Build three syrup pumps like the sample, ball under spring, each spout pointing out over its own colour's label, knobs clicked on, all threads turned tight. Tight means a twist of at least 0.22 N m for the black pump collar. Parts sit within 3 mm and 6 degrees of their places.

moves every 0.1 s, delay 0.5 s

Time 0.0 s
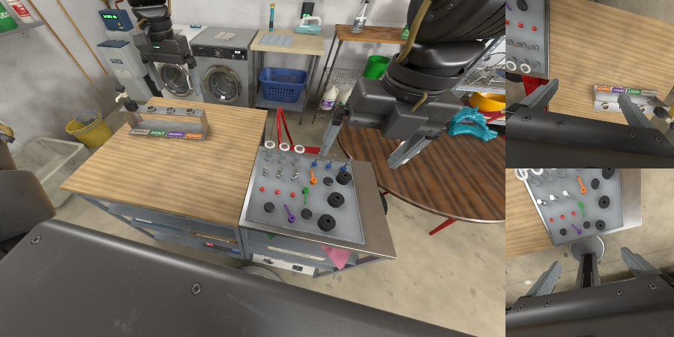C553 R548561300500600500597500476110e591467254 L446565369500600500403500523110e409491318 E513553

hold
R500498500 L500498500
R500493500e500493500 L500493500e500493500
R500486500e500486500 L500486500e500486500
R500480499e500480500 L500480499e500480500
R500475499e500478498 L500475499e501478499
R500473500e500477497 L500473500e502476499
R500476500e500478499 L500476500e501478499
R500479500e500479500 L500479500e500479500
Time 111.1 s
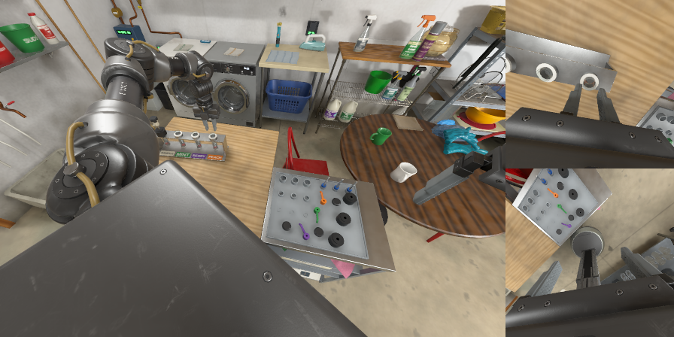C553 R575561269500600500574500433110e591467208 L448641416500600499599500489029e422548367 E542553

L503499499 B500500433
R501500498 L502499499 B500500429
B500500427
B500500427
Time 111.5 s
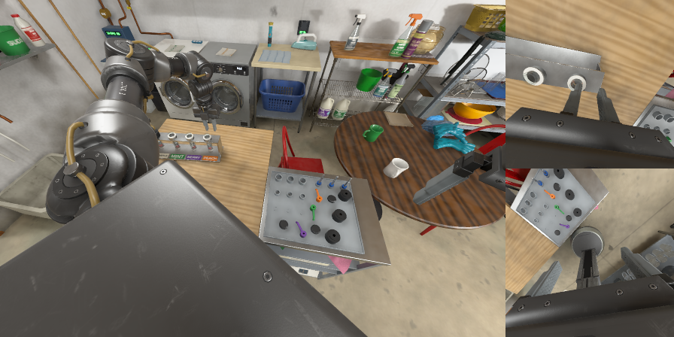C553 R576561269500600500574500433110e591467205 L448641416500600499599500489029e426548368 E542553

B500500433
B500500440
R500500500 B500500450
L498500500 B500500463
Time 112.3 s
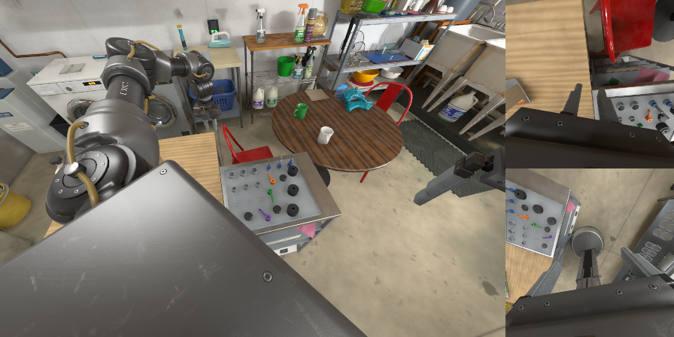C553 R575561269500600500574500433110e591467206 L449641416500600499599500489029e425548368 E542553

hold
hold
hold
L500500500
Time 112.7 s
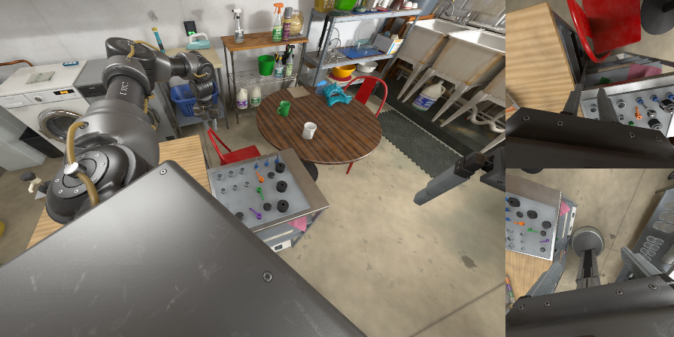C553 R575561269500600500574500433110e591467208 L448641416500600499599500489029e422548367 E542553

hold
hold
L500500500
L500500500500500500497
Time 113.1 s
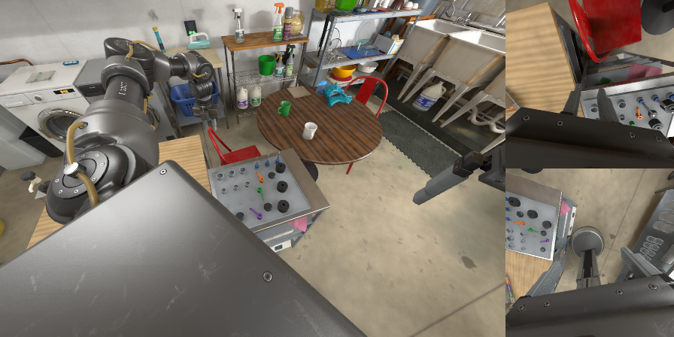C553 R575561269500600500574500433110e591467208 L448641416500600499599500489029e422548367 E542553

L504496499
L510490497
L524488495501498500500
L541490492502496500500
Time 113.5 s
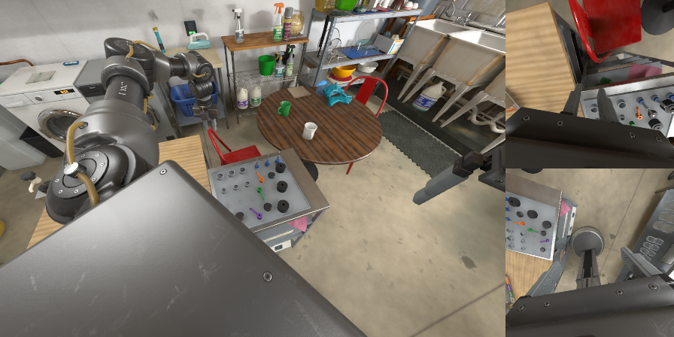C553 R575561269500600500574500433110e591467208 L448641416500600499599500489029e422548367 E542553

L555496488503495500500
L564501486503494500500
L566505486503494500500
L566506486503494500500
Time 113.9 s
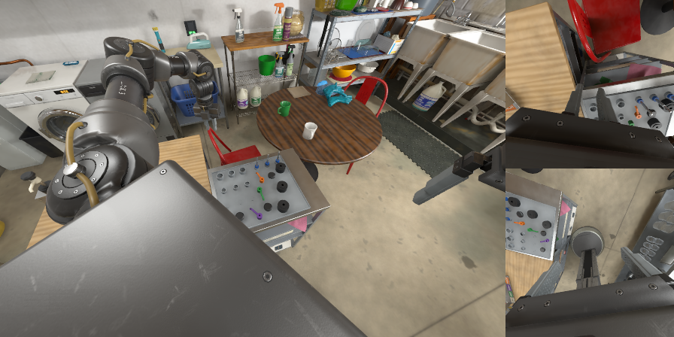C553 R575561269500600500574500433110e591467208 L451639416500600499599500489026e423547367 E542553

L565507487503494500500e545502508
L564508486503494500500e551502505
L563509487504494500500
L563511486504494500500
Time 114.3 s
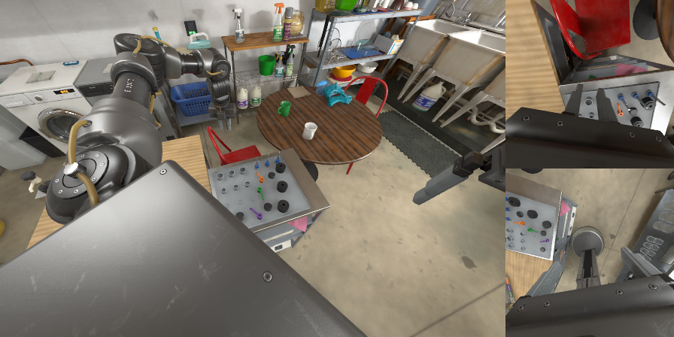C553 R575561269500600500574500433110e591467208 L474637411500600503600500497026e435547371 E542553

L560513487503494500500
L555517488503495500500
L545520491503496500500
L533521493502497500500
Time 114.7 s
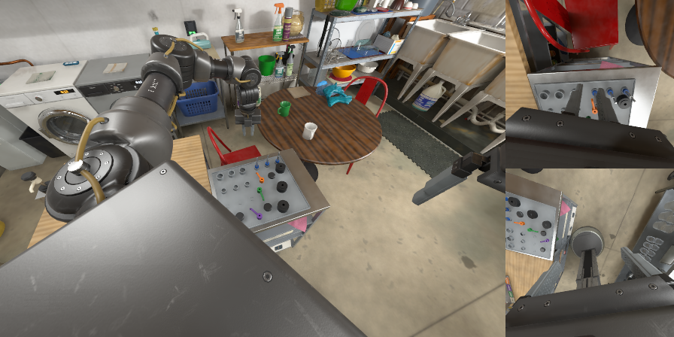C553 R575561269500600500574500433110e591467208 L501641405499600508600501506026e456549372 E542553

L520522496501497500500
L510521498
L503515500501500499500
L500509500
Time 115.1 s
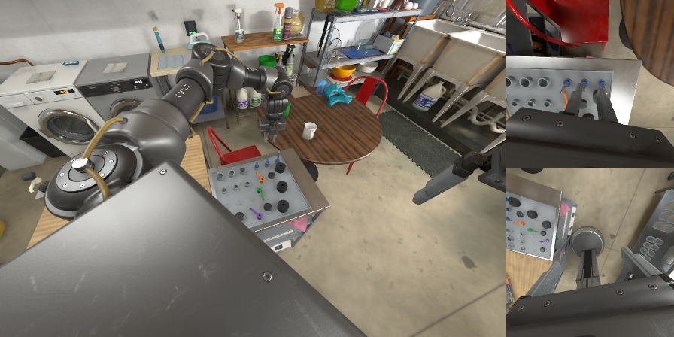C553 R575561269500600500574500433110e591467208 L525647400498599512599501514026e478555370 E542553

L500503500
hold
hold
hold
